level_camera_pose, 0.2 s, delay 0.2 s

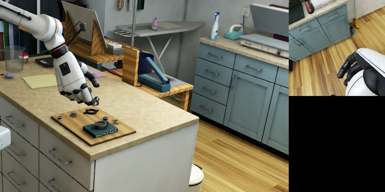R -118 544 1367, 56 66 50, 17 50 -85, 29, tips 23 30 159, 24 99 157, 8 62 105, -14 57 94, -30 56 84. Base. Camera 862, 3 36 93, 100 -10 0
R470636592556566550517550415029t500500500i500500500m500500500r500500500l500500500 B500500500

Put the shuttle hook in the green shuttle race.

R467645615536576554522550416024t500504496i500498500
